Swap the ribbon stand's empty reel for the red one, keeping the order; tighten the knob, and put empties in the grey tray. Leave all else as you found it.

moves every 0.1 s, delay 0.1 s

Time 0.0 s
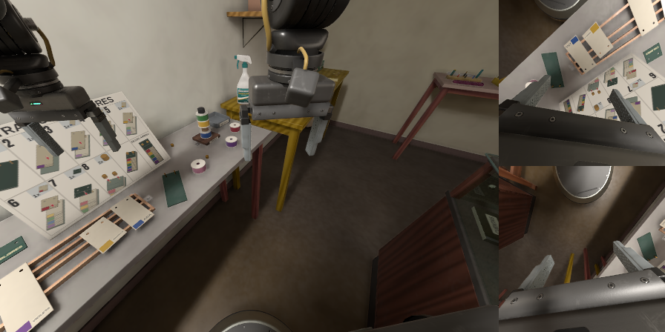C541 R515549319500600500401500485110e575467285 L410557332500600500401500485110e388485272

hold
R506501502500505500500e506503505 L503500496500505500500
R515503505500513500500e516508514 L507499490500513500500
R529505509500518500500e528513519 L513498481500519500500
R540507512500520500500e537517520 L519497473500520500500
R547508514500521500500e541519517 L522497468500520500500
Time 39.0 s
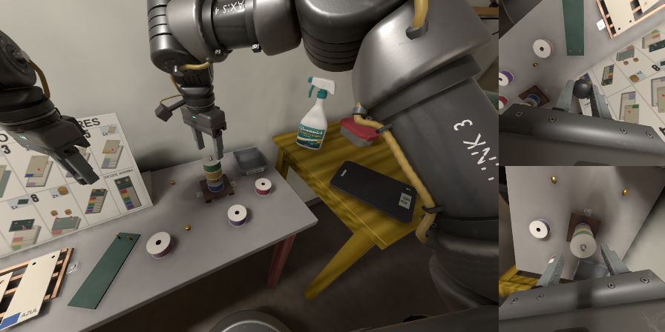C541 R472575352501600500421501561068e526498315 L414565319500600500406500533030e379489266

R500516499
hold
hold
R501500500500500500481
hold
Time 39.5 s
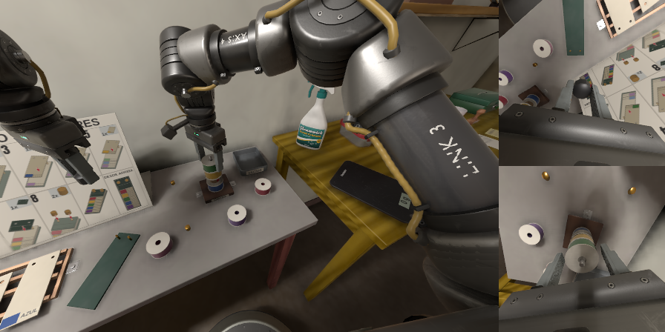C541 R472584352500600500421500562068e527502319 L414565319500600500406500533030e379489266

R500500500
hold
hold
hold
R500487500500500500494
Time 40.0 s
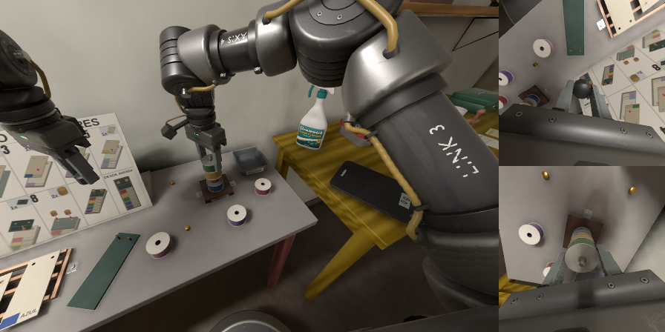C541 R472584352500600500421500562054e527503319 L414565319500600500406500533030e379489266

R500475500
R500468500
R500470500 L500499499
R501480500
hold
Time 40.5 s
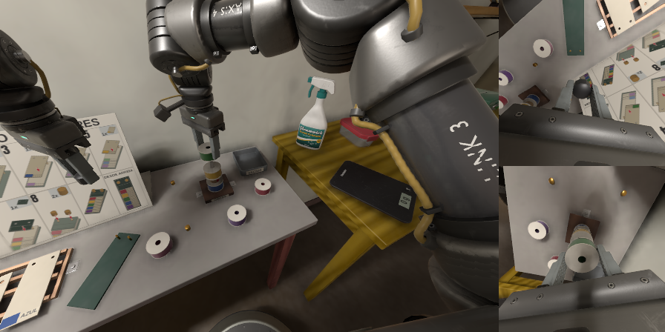C541 R472572353500600500421500562054e525497314 L414565319500600500406500533030e379489266

hold
R500500501
hold
hold
R511500495
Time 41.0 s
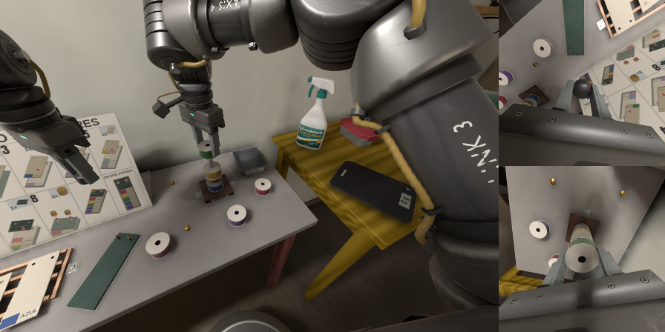C541 R472571352500600500421500562054e525497313 L414565319500600500406500533030e379489266

R523500489
R537499483
R545500478
R550503476
R551508475
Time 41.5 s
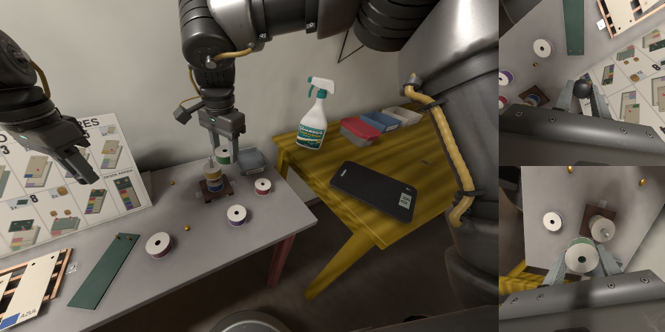C541 R487571345500600501421499562054e541492316 L414565319500600500406500533030e379489266

R549515476
R546521477
R542530480
R536538483
R528546487
